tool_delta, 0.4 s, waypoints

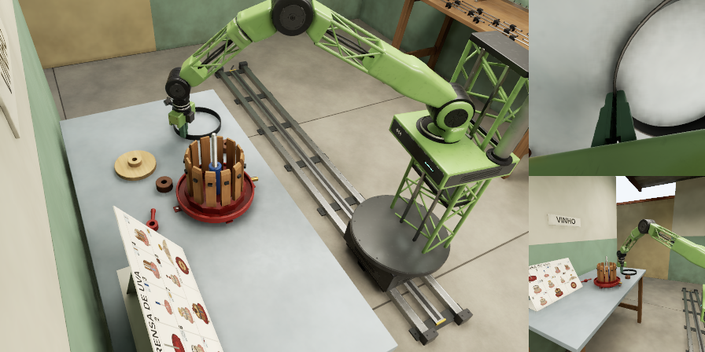R -248 1014 1228, 0 100 0, 42 0 91, 4. Base. Camera 1819, 5 70 71, 100 -7 0

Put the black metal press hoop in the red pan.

R500500496500500500496 B500500500
